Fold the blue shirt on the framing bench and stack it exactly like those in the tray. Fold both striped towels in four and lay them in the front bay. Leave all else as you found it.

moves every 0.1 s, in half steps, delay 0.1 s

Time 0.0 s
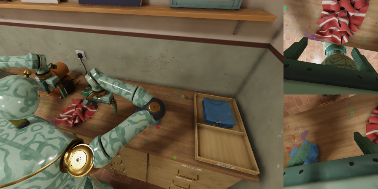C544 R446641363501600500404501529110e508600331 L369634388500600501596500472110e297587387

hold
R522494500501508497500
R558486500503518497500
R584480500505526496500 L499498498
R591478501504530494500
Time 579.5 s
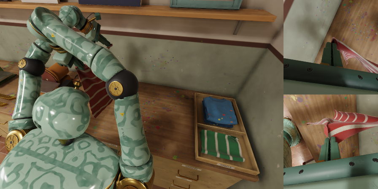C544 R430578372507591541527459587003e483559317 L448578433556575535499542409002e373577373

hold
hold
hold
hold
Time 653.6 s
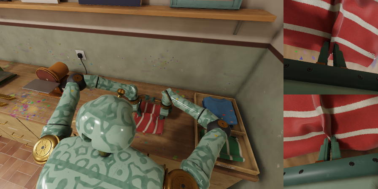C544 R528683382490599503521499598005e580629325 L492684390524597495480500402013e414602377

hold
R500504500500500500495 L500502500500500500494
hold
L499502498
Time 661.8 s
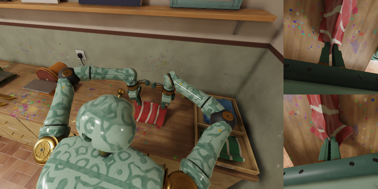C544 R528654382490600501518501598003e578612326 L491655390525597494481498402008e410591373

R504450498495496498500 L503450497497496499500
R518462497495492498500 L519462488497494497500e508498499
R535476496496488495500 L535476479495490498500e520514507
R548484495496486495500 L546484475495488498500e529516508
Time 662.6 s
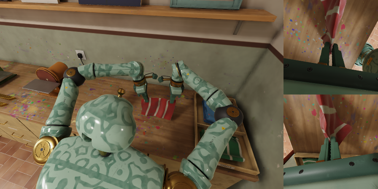C544 R541643381495600494503507600003e577601322 L504643383529595491494493400008e417590372

R548484495493486494500 L548486474497488497500e534502494
R548482495495484493500 L548484474497486497500e534504494
R545482494496484495500 L547484472494486496500e538502493
R547484494496486495500 L545484473494488496500e535498490
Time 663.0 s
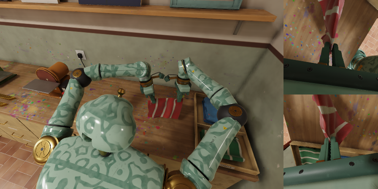C544 R551639380499599490493510599003e577597320 L514640379532594491504490401008e424591371

R548486495494486496500 L545484473496488495500e536502492
R548484495496484495500 L548482474497486497500e535506490
R548484495495484493500 L548482474497486497500e539506488
R548482495495486493500 L546484475497488497500e537508489
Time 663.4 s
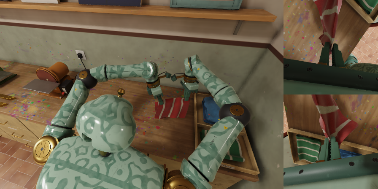C544 R560637379502599487482514598003e577594318 L524637373535593491513486402008e432591369

R543484495496486495500 L541486474496488495500e536510492
R527490498497490497500 L527490482
hold
hold
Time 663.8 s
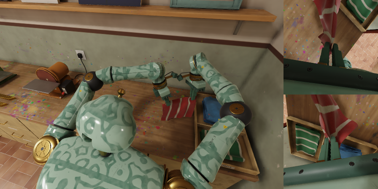C544 R568634379506599484475517595003e576591317 L531635369537592492519484403008e439593367

R499498498
hold
hold
hold
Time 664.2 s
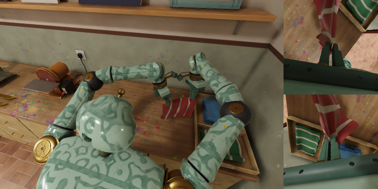C544 R568634379506599484475517595003e576591317 L531634370537592492519484403008e439593367

hold
R499498498
hold
hold
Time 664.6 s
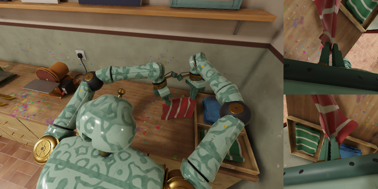C544 R568634379506599484475517595003e576591317 L531634370537592492519484403008e439593367

hold
hold
hold
hold
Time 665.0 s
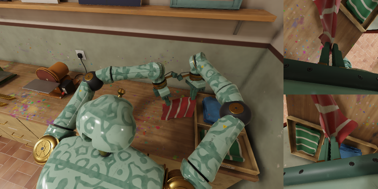C544 R568634379506599484475517595003e576591317 L531634370537592492519484403008e439593367

hold
hold
hold
hold
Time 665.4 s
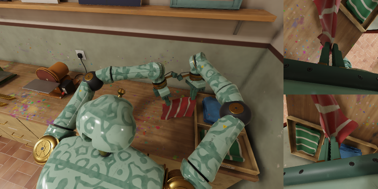C544 R568634379506599484475517595003e576591317 L531634370537592492519484403008e439593367

hold
hold
hold
B500500494
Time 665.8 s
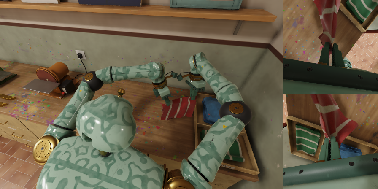C544 R568634379506599484475517595003e576591317 L531634370537592492519484403008e439593367

B500499482
B499497467
B498496454
B498496442
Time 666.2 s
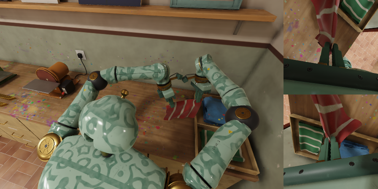C544 R575634371505598483482517597003e579591312 L538635365537592489513484402008e445593367

B498495433
B498494426
B498494423
B498495423
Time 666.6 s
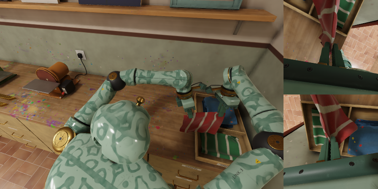C544 R597634345502599483501517599003e588591287 L559635346534592482493484402008e466593367

B498495427
B498495434
B498495444
B498496455
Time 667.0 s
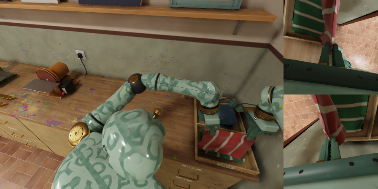C544 R613634314498599483520517596003e593591258 L576634322530592476474484405008e490593362

B499498469
B500499485
hold
hold
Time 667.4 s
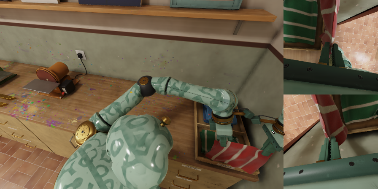C544 R617634302497599483528517595003e593591245 L581634312528592474466484407008e501593358

hold
hold
hold
hold
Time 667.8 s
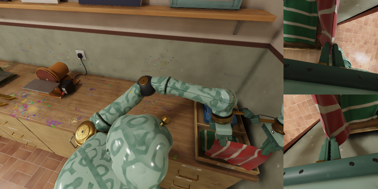C544 R617634302497599483528517595003e593591245 L581634313528592474466484407008e501593358

hold
hold
hold
hold
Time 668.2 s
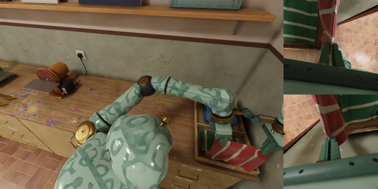C544 R617634302497599483528517595003e593591245 L581634313528592474466484407008e501593358

hold
hold
hold
hold
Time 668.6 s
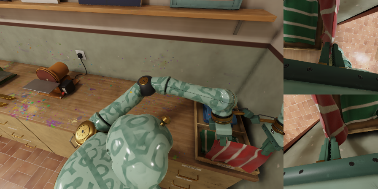C544 R617634302497599483528517595003e593591245 L581634313528592474466484407008e501593358

hold
hold
hold
hold
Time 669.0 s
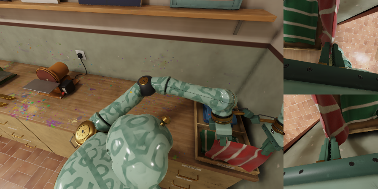C544 R617634302497599483528517595003e593591245 L581634313528592474466484407008e501593358

hold
hold
hold
hold
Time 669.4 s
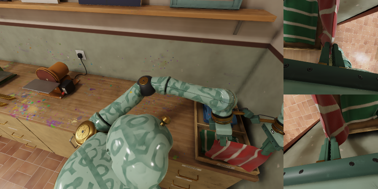C544 R617634302497599483528517595003e593591245 L581634313528592474466484407008e501593358

hold
hold
hold
hold
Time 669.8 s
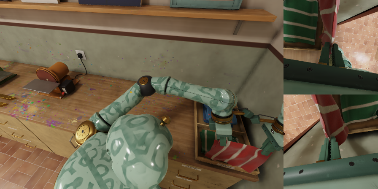C544 R617634302497599483528517595003e593591245 L581634313528592474466484407008e501593358

hold
hold
R504500520506500498500 L504498520506498498500
R509500542511498495500 L510500541510494498500
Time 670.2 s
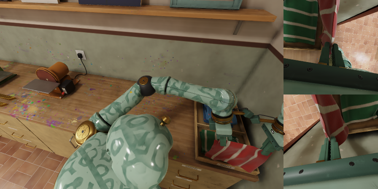C544 R617634302497599483528517595003e593591245 L581634313528592474466484407008e501593358

R512500556514498497500 L513500553514494497500
R512500556514498497500 L513500553514494497500
R511498554516500496500 L512498551513494495500
R511498552515500494500 L512498551513494495500
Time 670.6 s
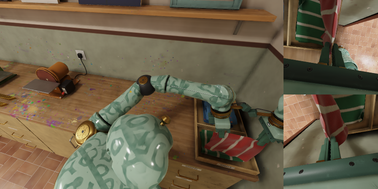C544 R620634313499600492527508596003e592593252 L584635324531594484470493405005e500592359

R511498554515498494500 L512498549514494497500
R513500553516498496500 L512498551514492497500
R513498553516498496500 L512498551514492497500
R513498553516498496500 L512498551514494497500
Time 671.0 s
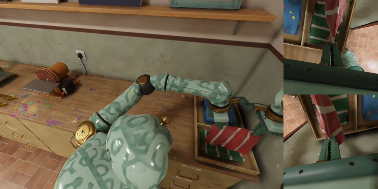C544 R623634324502600503526497597003e590595259 L587635335534594494475503403004e500592359

R511498554515498494500 L512498549514494497500
R512500551515500494500 L512502549513494495500
R511510543514500497500 L510512541511494495500
R507524534512500497500 L509522533509496496500e500504504
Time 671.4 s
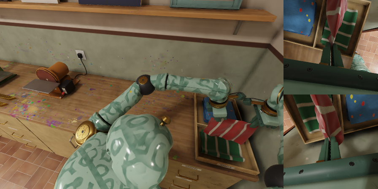C544 R625634335506599513525486596003e587598267 L589635345537593504479512403004e500593360

R507530527510500498500 L509528527510496498500
R508530525509500496500 L509530527510496498500
R507530527509500496500 L506532526509496496500
R506530526510500498500 L505532524507496497500
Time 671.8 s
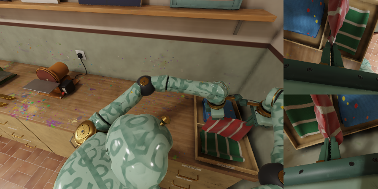C544 R627641341507598519524480595003e588602270 L591641351538592511482519404004e500594360

R501530508504500500500 L501530508504500498500
R495530489498500501500 L495530489498502501500
R493532477494500500500 L493532479494502502500
R493530479494500502500 L493530479494502502500
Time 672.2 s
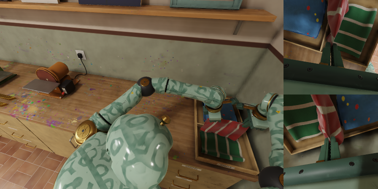C544 R627648342507598520524478595003e589606269 L591648352538592512482520404004e500597362

R495518487 L495518487
R498506494 L496506495
hold
R497498499 L499498498
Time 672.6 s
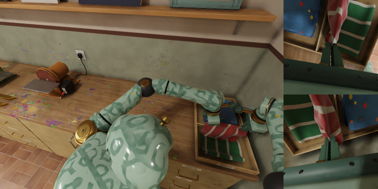C544 R627651340506598519525480595003e592608266 L591651350538592510481518403004e500599363

hold
hold
hold
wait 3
R496514484494500500500 L494514485494502500500
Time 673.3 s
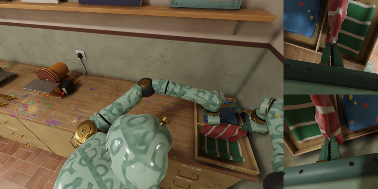C544 R627651340506598518524481595003e592608265 L591651350538592510481518403004e500599363

R490528470490500502500 L490530470490504502500
R488538461488500503500 L487538462488504503500
R490538461489500505500 L488536461488504503500
R488536461487500505500 L488534461488504503500
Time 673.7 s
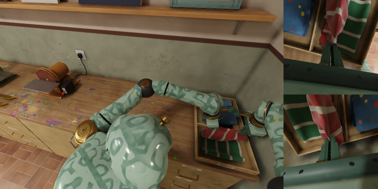C544 R625656335506599513525486596003e594609262 L589657345537593504479513403004e500602364

R487534464486500503500 L488532466488504503500
R492520475 L491522478e501504502
Le500498500
R497498499 L498498496
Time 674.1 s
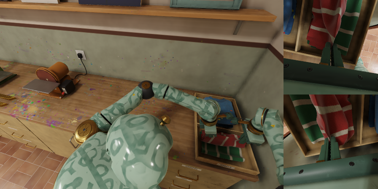C544 R623663328503600505525494597003e596611258 L587663338535594496477505403004e501605366

hold
hold
hold
hold
hold
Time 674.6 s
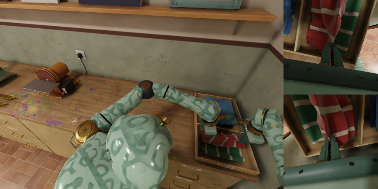C544 R623663328503600505525494597003e596611258 L587663338535594496477505403004e501605365

R496510484496500502500 L495512487496502502500
R492524471491502504500 L490524471493504503500
R489532463488502503500 L489532463491504504500
R488532466488500503500 L490530465488504503500
R489530463488500503500 L488532466488504503500
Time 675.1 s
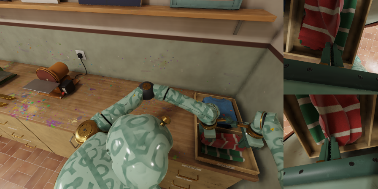C544 R622667324502600500525500597003e597612256 L586667333533594492475501403004e501607366

R490528465491500504500 L489528468490504502500
R493518477494500502500 L493518477
hold
L497500499498500501500
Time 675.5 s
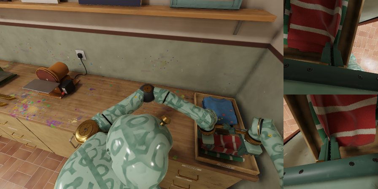C544 R620673317500600494525506597003e599614252 L584673327532594485472494404004e502611366

hold
hold
hold
hold
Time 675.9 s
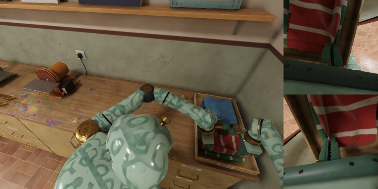C544 R620673317500600494525506597003e599614252 L584673327532594484472493404004e502612366

hold
hold
R497500499498500501521 L499498498500500500520
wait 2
R500498500
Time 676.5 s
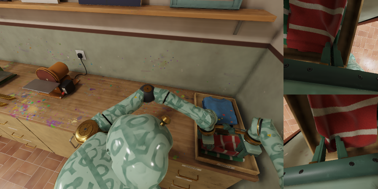C544 R620673317500600493525507597024e598614253 L584673327531594484472493404004e502612366

hold
hold
R498498496
R495496487496500500500 L495498489496502502500
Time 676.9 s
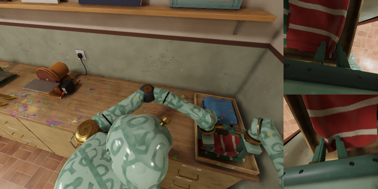C544 R620673318500600493525507597024e598614253 L584673327531594484472493404024e502612366

R493496477492500501500 L493496477492504501500
R490496471488500503500 L490494470490504502500
R492492471488500503500 L490490471490504502500
R495474483 L493476483
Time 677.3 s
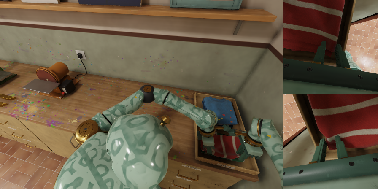C544 R619673313498599487525513596024e598613252 L583673323530593478470488405024e502612366

R498456496498500501504 L497456497498502501504
R502444510502500499500 L502442510502500499500
R504440520504500498508 L505440517504498498504
R505438522506500498500 L507440521506498498500e494460492
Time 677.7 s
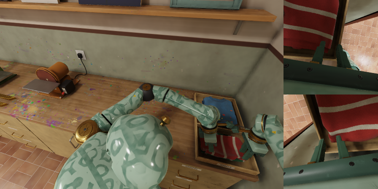C544 R619664313498599486525514596032e597608252 L583664323530593477470487406032e502609366

R505438522508500499504 L505440522506498500504
R505438522508500499500 L504438520508498499500
R507438521507500497504 L504438520507496497504
R507438521506500498500 L505438522507496497500
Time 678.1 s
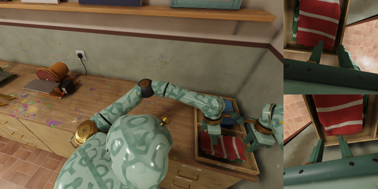C544 R620652317499600491525509596036e595602255 L584653327531593482471491405036e500602364

R506442519506500498500 L504444520506498498500
R501464513504500498500 L503464512
R500486504 L502486504
hold
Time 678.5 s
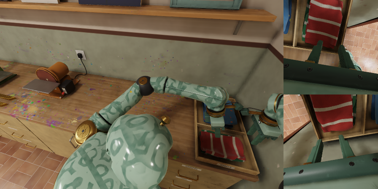C544 R621642321500600494525505597040e591597259 L585642331532594486472495404040e499597363

hold
hold
hold
L497498499
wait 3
R471488514500500500512 L466492516500500500511
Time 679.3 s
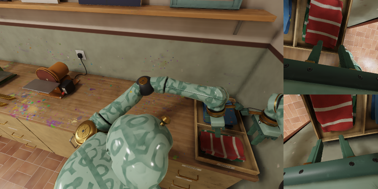C544 R621642321500600494525505597040e591597259 L585642331532594486472495404040e499596363

R444476527500500500523e492494512 L434486534500500500523
R426468537e486488519 L416482543
R426470537502500499512 L417482541500500500512
R430472535 L419484540501500502500
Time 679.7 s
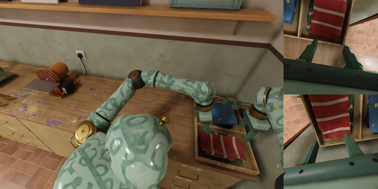C544 R612638326501600494525505597063e589596262 L575640336533593486473495404063e490594371

R432472534500500500512 L419484540501500502511
R430472535 L417482541e421488539
R428472536501500502511 L415482541501500502512e419488533
R429472533 L417484541e420494531
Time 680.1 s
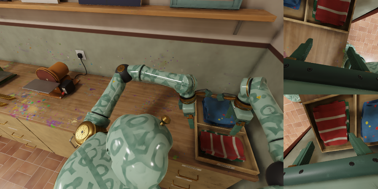C544 R598632333501600494525505597087e585592267 L558637345533593486473496404086e474592381

R431470533500500500512 L419484540501500502512e416498528
R430470535 L417482541
R434474534 L423484538
R457484522 L450488525
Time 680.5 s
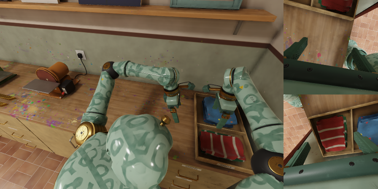C544 R582626341501600494525505597110e577589274 L539633354533594487473496404110e457591387

hold
hold
L501500497
hold
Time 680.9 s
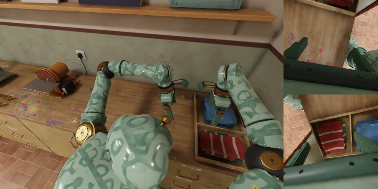C544 R579625343501600494525505597110e574588277 L536632356532594487473496404110e451592388

R497498499
R499498498 L498498501
R499498498
hold
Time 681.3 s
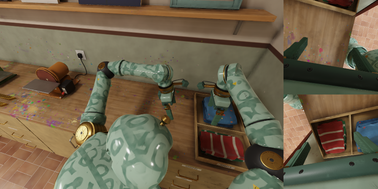C544 R578625343501600494525505597110e574588277 L535632356532594487473496404110e451592388

R497498499
hold
hold
hold
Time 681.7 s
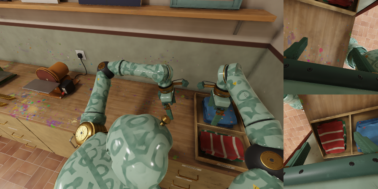C544 R578625343501600494525505597110e574588276 L535632356532594487473496404110e450592388

hold
hold
hold
hold
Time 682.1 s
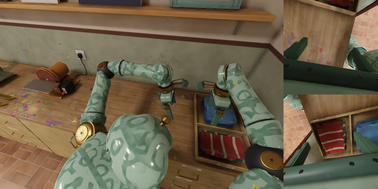C544 R578625343501600494525505597110e574588276 L535632356532594487473496404110e451592388

done
